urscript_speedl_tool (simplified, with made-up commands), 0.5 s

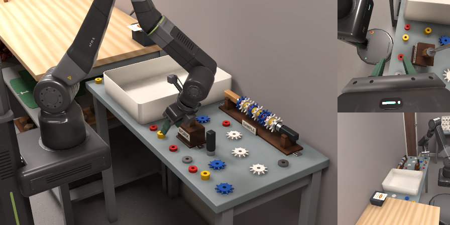R -22 867 1465, -37 85 38, 71 0 70, 50. Base. Camera 979, -2 49 87, 100 4 0

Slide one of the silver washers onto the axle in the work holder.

speedl(in_tool([-0.151, 0.022, 0.058, -0.30, 0.27, 0.41]), a=5)
rq_move(138)
set_base([0.000, 0.000, 0.000])
